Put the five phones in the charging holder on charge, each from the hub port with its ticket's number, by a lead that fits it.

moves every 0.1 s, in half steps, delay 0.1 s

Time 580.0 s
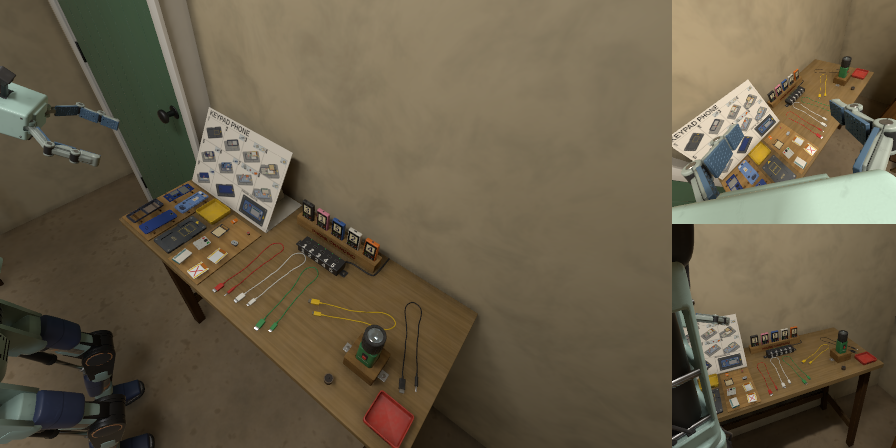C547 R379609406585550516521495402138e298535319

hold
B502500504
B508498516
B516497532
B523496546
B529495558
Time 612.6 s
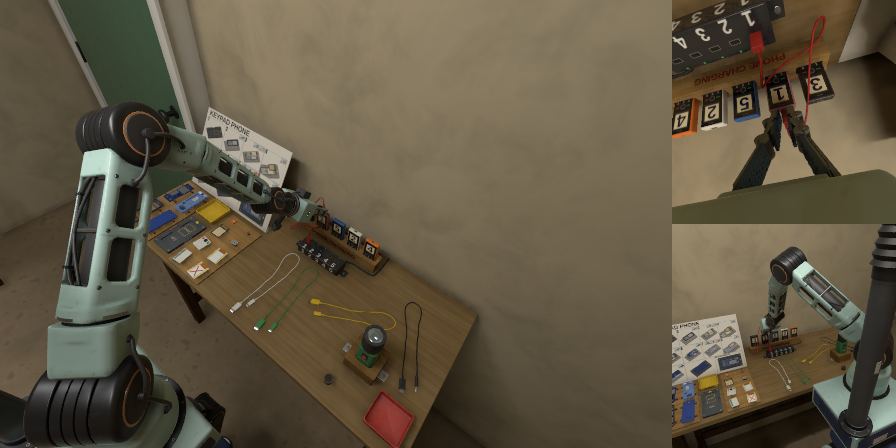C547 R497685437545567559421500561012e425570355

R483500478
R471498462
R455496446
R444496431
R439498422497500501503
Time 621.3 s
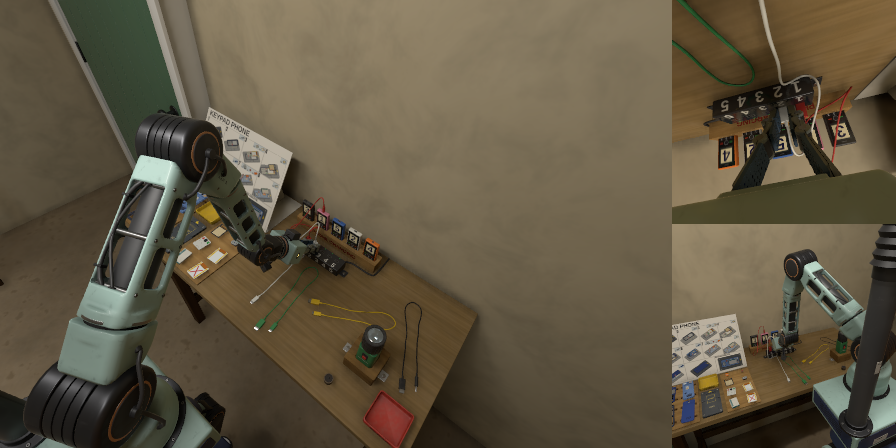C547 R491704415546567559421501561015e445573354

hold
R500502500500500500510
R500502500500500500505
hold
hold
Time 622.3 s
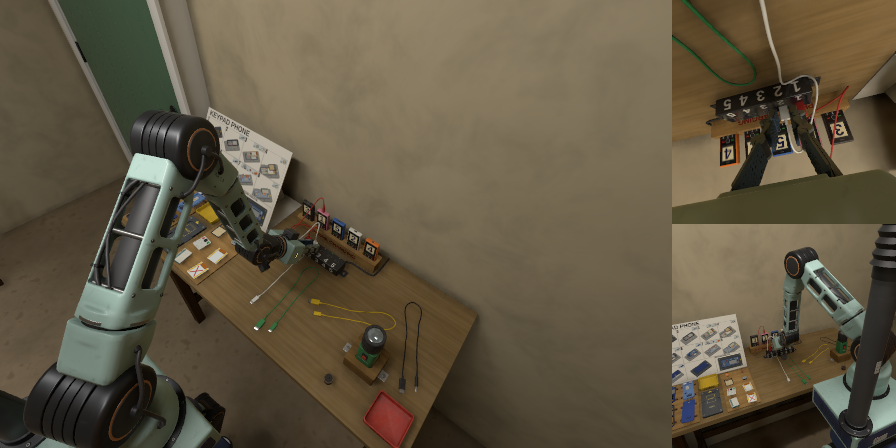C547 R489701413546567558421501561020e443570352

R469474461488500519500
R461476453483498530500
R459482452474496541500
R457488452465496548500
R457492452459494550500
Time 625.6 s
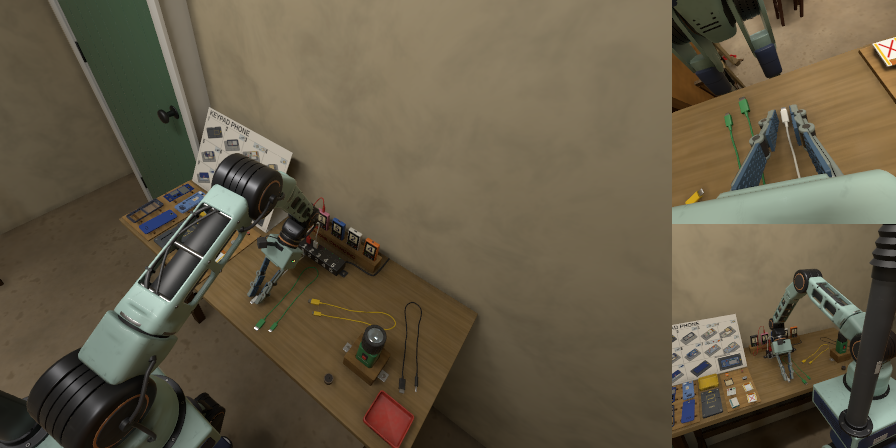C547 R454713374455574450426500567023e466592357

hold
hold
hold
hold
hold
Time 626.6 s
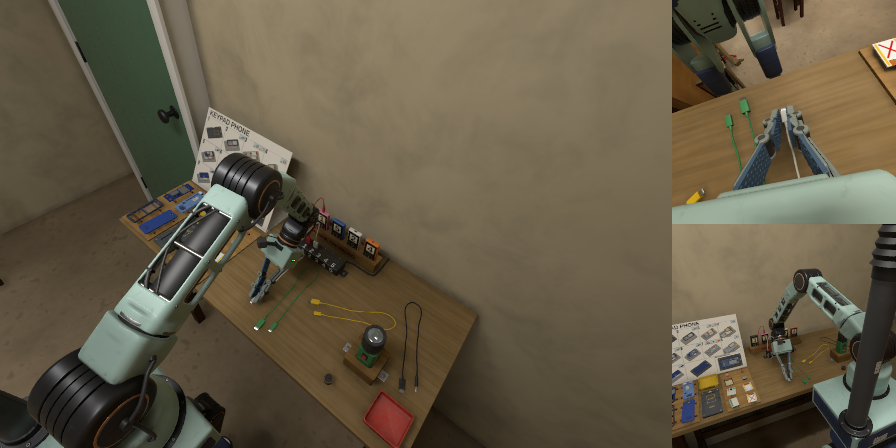C547 R454711374455575451426500567011e466591356

R530444521515500491500
R550434536527500483500
R568430550539500475500
R577432554546500469500
R581434556550498465500
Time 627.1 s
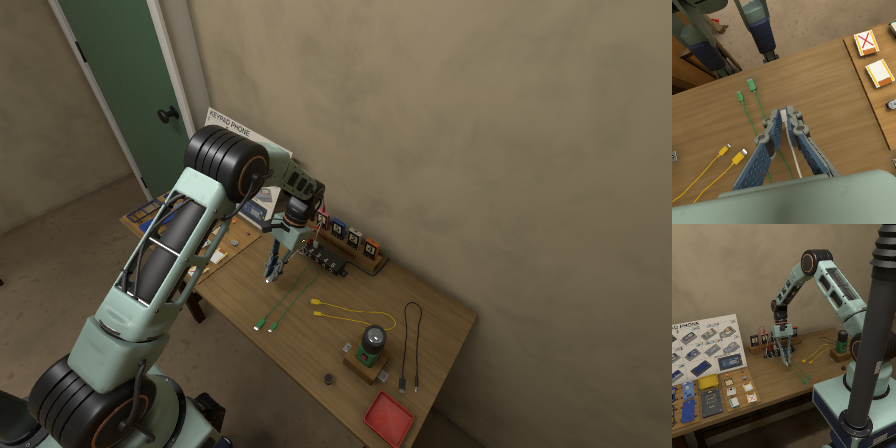C547 R469694385471592475425494566011e462569344

R584438557551500461500
R584444557552500459500
R586452558550500458500
R590454560549500456500
R592462560547502455500
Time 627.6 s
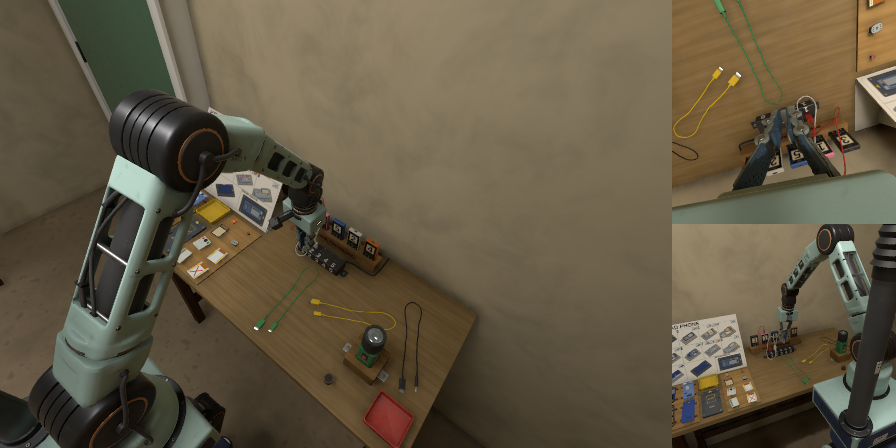C547 R492679401509597523422492562011e454552328

R594468559545502454500
R595480558543500455500
R593496552537500459500
R582518537529500467500
R563534520519500475500
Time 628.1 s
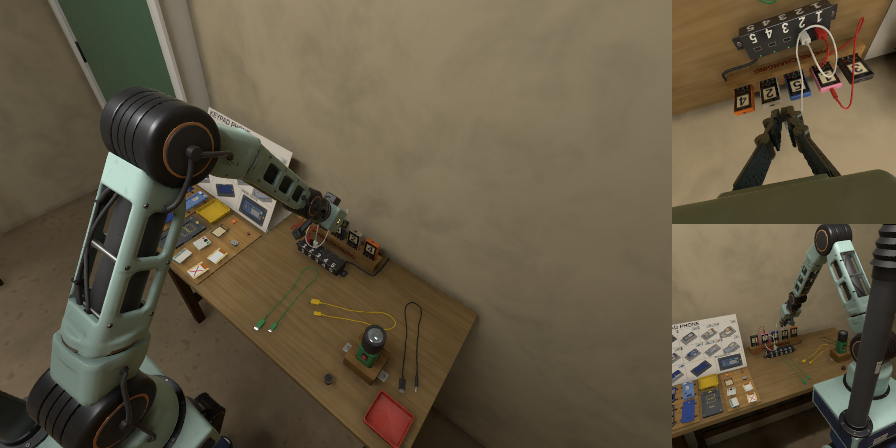C547 R519676416542571556420500560011e454555333

R539534506511500485500
R517528501
R505518498
R503508499
hold
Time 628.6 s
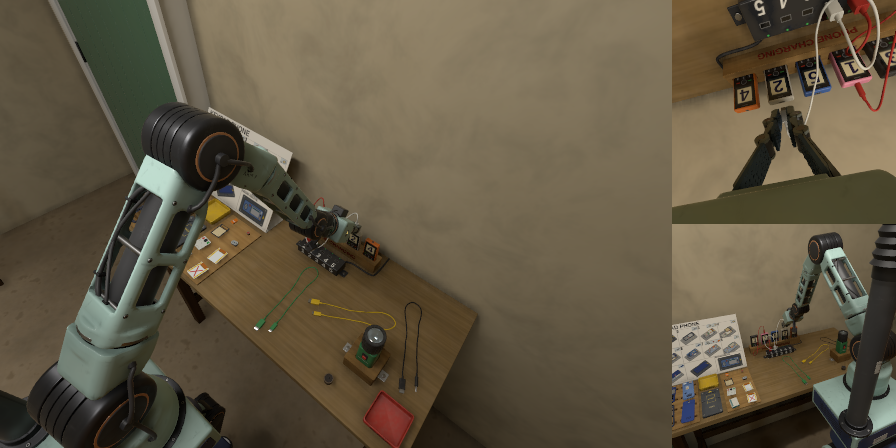C547 R523681416545567558420502560011e458561338

hold
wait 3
R500504500
R499508502
R499510502
R500510500
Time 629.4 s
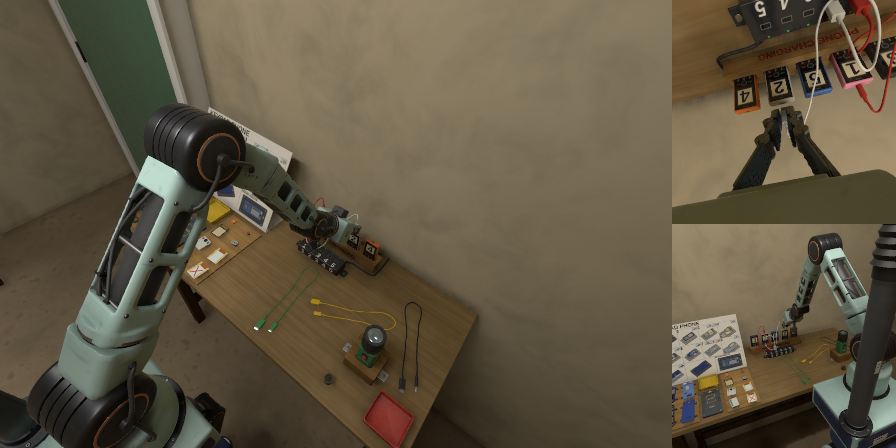C547 R523682417545567558420502560011e458562339

R500510500
R500510500
R498514499
R497518497
R496524494
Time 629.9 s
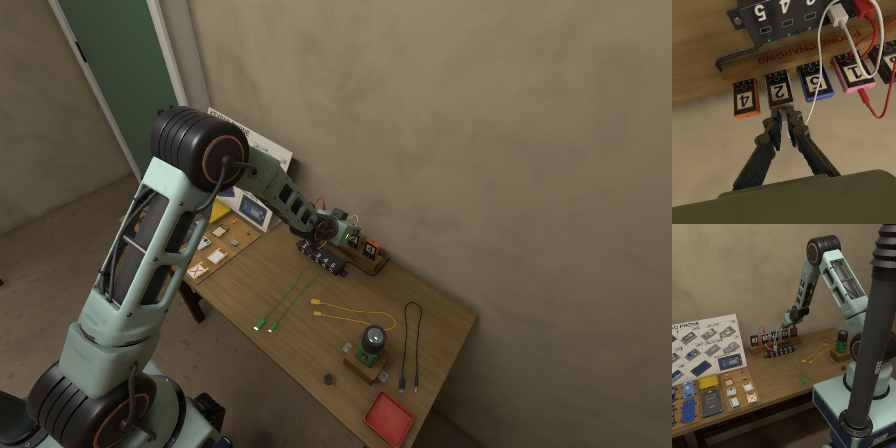C547 R522684416546566559420502560011e458563341

R495528496
R497524497
R495520496
R498512499
R500504500
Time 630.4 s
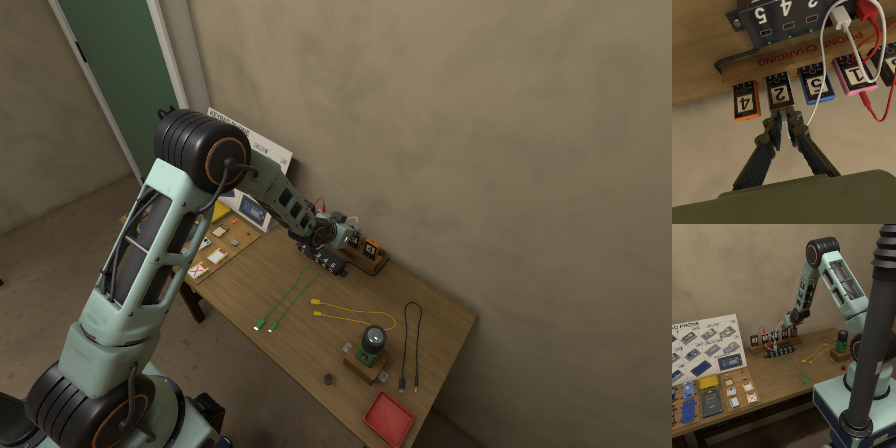C547 R522685416546566559420502560011e459564341

R500502500
R500502500
hold
hold
R500502500500500500510
R500502500500500500505
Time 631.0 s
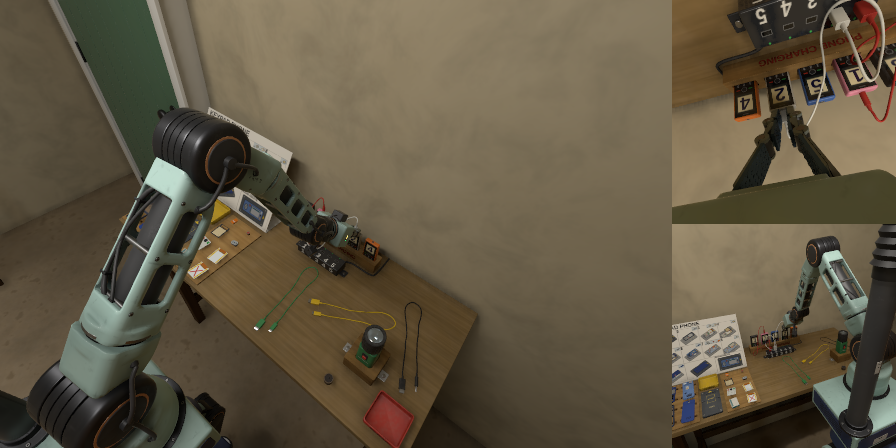C547 R523685416546567559420502560011e459564341

hold
hold
R497498497
R489498489
R480496474
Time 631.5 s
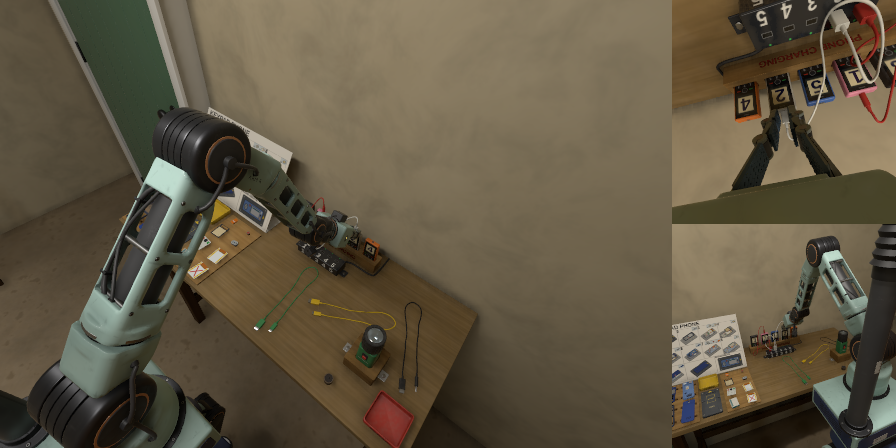C547 R521685415545567558420502560016e458563340

R468494458
R451494442494500504500
R435500429483500510500
R425504427470500520503
R418510426457500530500
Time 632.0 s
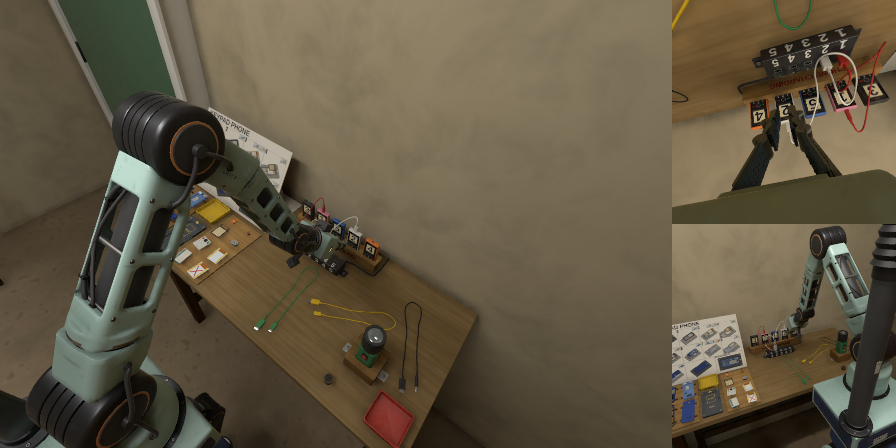C547 R507685399540577550420503560016e451553332

R416514426445500538504
R417518430439498542500
R418520431438498543503
R418524431438498543500
R417530430440496544500
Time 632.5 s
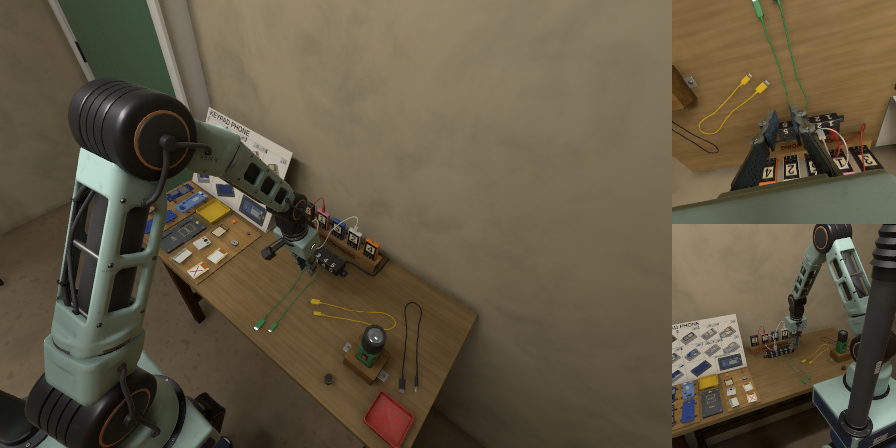C547 R485690379506600500418505557023e448552332

R420534433440496544500
R423538435442498545505
R427546437445498544500
R437550443454498537500
R453550458467500527500
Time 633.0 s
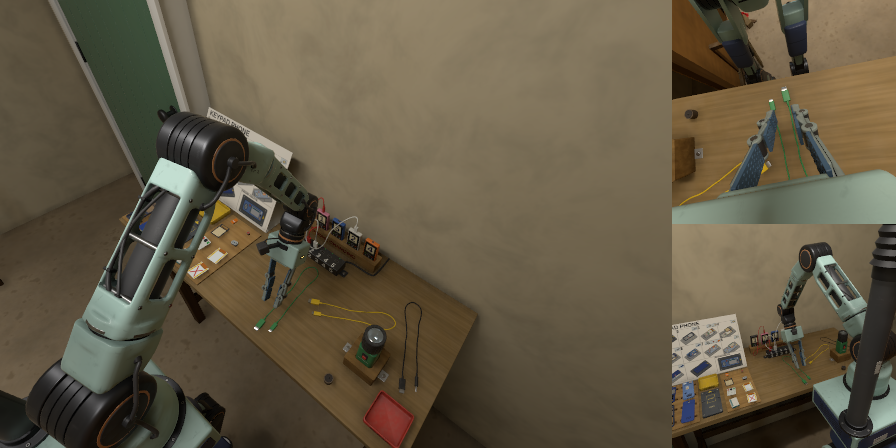C547 R464702360469580449415501553028e458573349

R469544472480500517500
R485532483491500507500
R494518493
R498508499
hold
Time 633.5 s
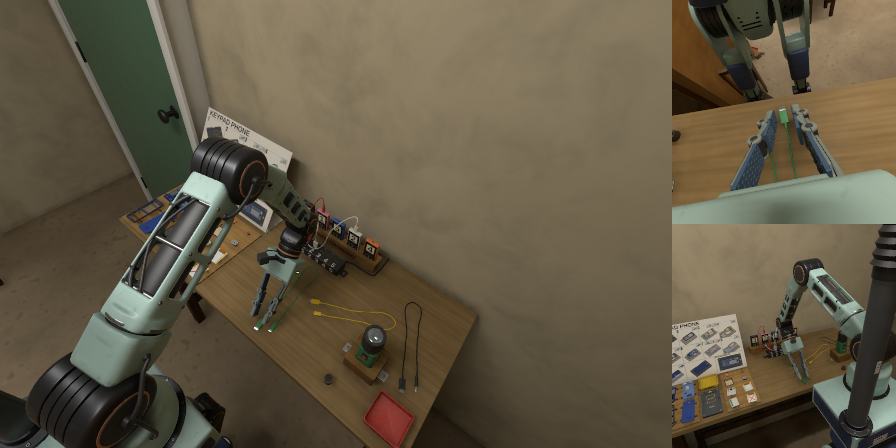C547 R460708357465574443415500553028e461582354

R502500501
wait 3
R501502498
R502506496
R502510494
R502514494499498502500
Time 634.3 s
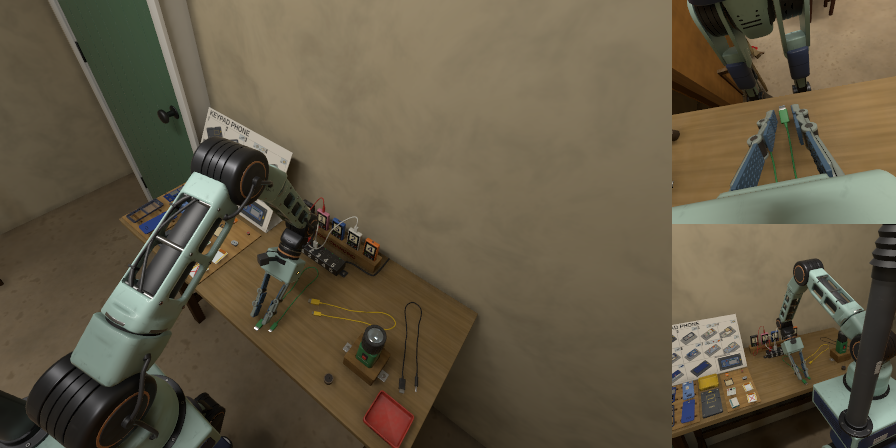C547 R461709357465575443415500553028e462583354

R502518496
R500518500
R500514500
R500508500
hold
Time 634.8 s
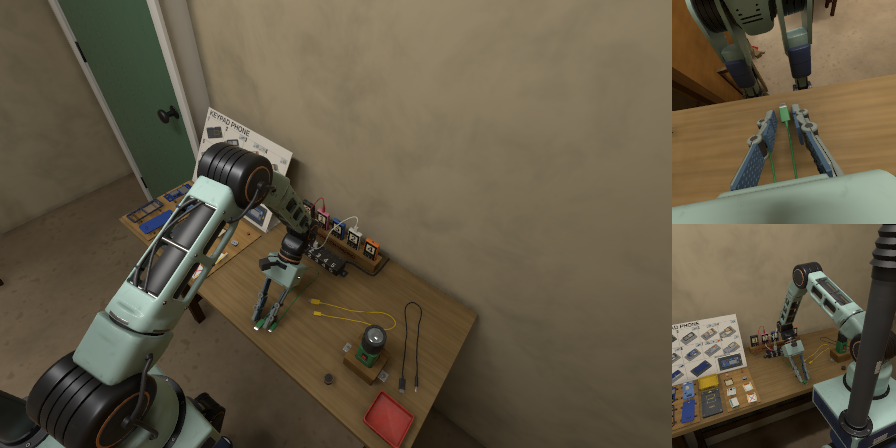C547 R461713356465574443415500552028e463586356

hold
R500506500503500499472
hold
hold
hold
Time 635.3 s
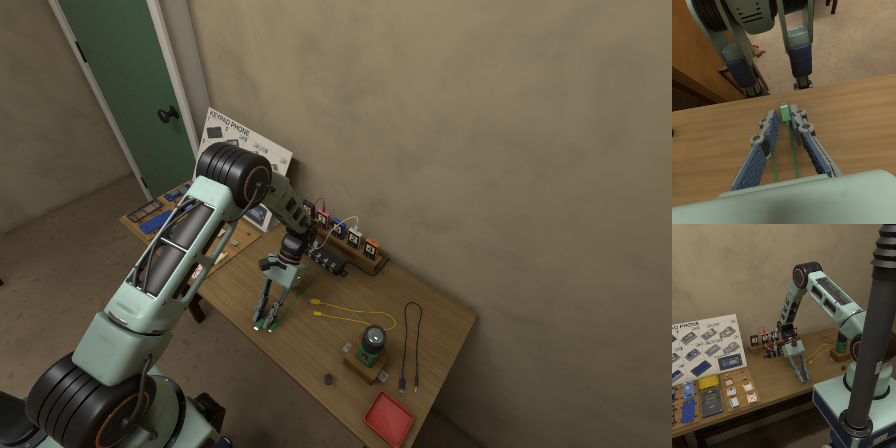C547 R461713356465574443415501552015e462586356

R497504503
hold
hold
hold
R497496501
R498484504
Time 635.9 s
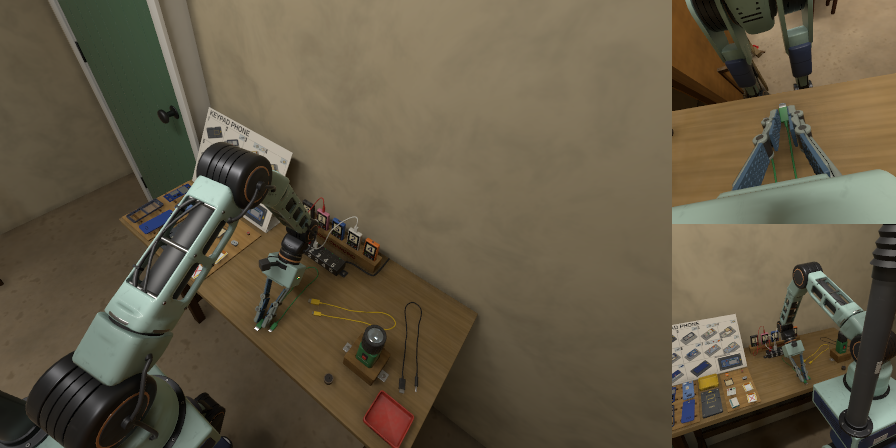C547 R461713356465574443415500552015e462585355

R505466509506500496500
R513454521513500490500
R522448540523500481500
R534452558533502473500
R540458569543502466500
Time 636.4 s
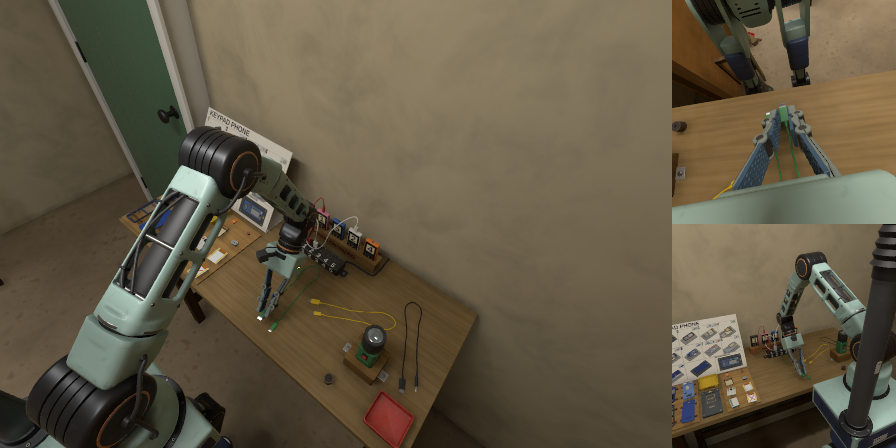C547 R465702363474585454415502552015e457570347

R543464573549502462500
R543470573552502459500
R546476576554502460500
R546482576554504460500
R549486575554504460500
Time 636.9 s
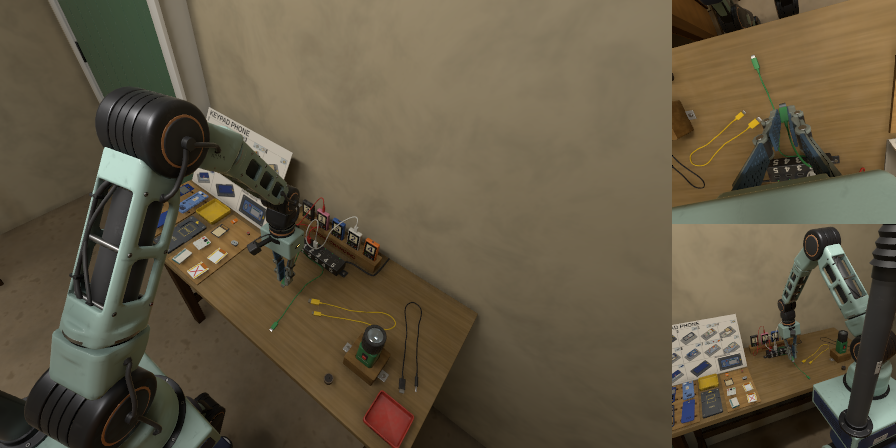C547 R477694383507600500418506556015e444554336

R548492577556502461500
R551498576555502462500
R551506574552502465500
R553512570548502468500e475560570
R547522553536502476500
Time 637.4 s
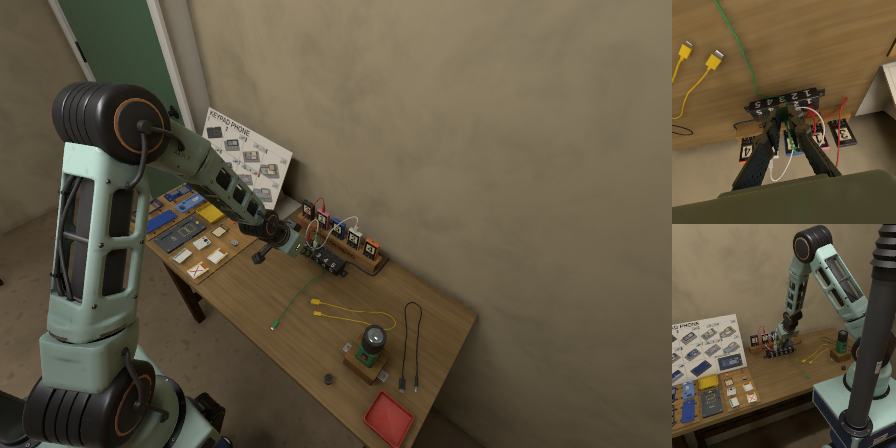C547 R490693404538580547420503560015e433560346

R539530532522500483500
R525530517513500490500
R513522505
R506512500
R503506499
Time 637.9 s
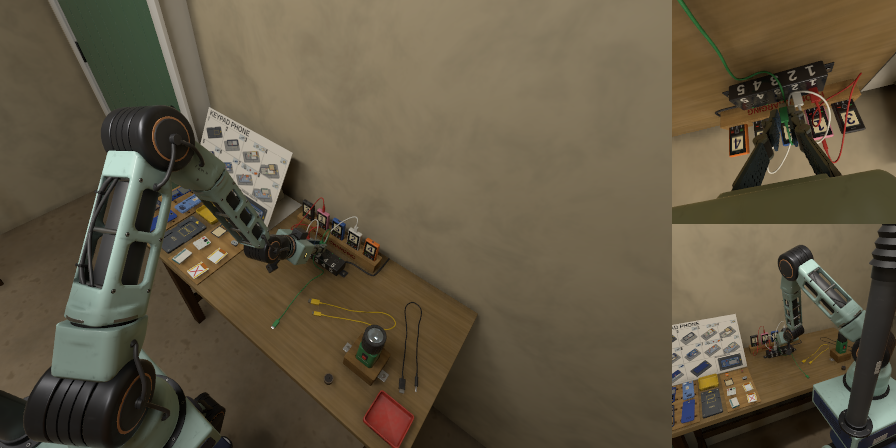C547 R497699411546567558421501561015e435570355

hold
hold
hold
hold
hold
